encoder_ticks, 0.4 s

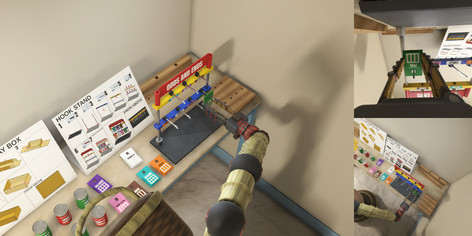R joints 56 35 57 40 105 75 -135, 687 -509 115, 97 22 0, -22 97 0, 50. Torso joints 59. Base. Camera -220 281 1481, 53 -35 -78, -54 -84 1
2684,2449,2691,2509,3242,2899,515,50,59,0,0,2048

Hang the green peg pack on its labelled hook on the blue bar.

2682,2452,2690,2507,3244,2897,514,47,59,0,0,2048
